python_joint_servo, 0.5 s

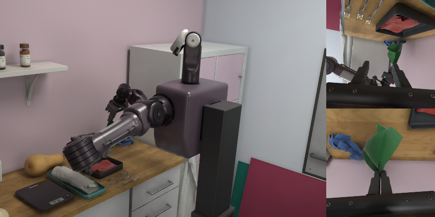R joints 37 -2 -5 85 -32 -94 32, 670 -141 1084, 48 -1 -88, -9 99 -6, 2. L joints -12 78 -20 125 -15 18 50, 418 131 1054, 40 -85 -34, 91 42 0, 50. Torso joints 832. Base. Camera -739 1156 1708, 60 -75 -27, -77 -64 6
right.servo_j([0.637, -0.037, -0.087, 1.487, -0.565, -1.633, 0.554])
right.gripper.move(0.002)
left.servo_j([-0.206, 1.364, -0.342, 2.184, -0.260, 0.315, 0.881])
left.gripper.move(0.050)
torso.move(0.832)
base.move(0.000, 0.000, 0.000)

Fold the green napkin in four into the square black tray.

right.servo_j([0.550, -0.064, -0.083, 1.683, -0.563, -1.698, 0.580])
right.gripper.move(0.003)
base.move(0.000, 0.000, 0.001)
